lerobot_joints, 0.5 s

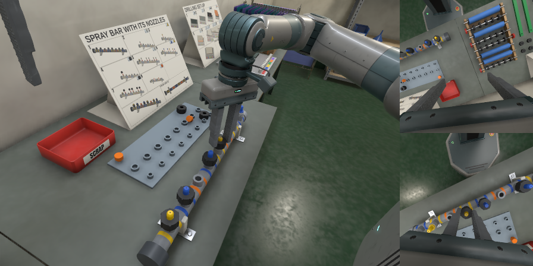R joints 90 42 -82 129 -85 96 -72, 460 -168 100, 0 0 -100, 34 94 0, 33. L joints 125 37 -103 92 -62 98 -126, 593 221 320, 0 0 -100, 0 100 0, 128. Torso joints 562. Base. Camera 243 244 470, 45 -65 -61, -77 -63 10
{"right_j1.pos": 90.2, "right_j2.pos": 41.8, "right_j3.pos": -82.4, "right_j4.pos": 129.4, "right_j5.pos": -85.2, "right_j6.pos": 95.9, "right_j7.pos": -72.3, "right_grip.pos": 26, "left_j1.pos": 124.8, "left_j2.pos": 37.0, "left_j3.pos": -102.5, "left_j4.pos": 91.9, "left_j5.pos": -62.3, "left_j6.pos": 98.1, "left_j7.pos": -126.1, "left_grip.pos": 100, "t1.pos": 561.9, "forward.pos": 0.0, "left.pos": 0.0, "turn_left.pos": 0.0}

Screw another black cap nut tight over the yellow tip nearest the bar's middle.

{"right_j1.pos": 92.9, "right_j2.pos": 42.1, "right_j3.pos": -84.9, "right_j4.pos": 129.3, "right_j5.pos": -84.0, "right_j6.pos": 94.1, "right_j7.pos": -0.2, "right_grip.pos": 0, "left_j1.pos": 125.2, "left_j2.pos": 36.7, "left_j3.pos": -102.4, "left_j4.pos": 91.2, "left_j5.pos": -62.0, "left_j6.pos": 98.7, "left_j7.pos": -126.4, "left_grip.pos": 100, "t1.pos": 555.3, "forward.pos": 0.0, "left.pos": 0.0, "turn_left.pos": 0.0}
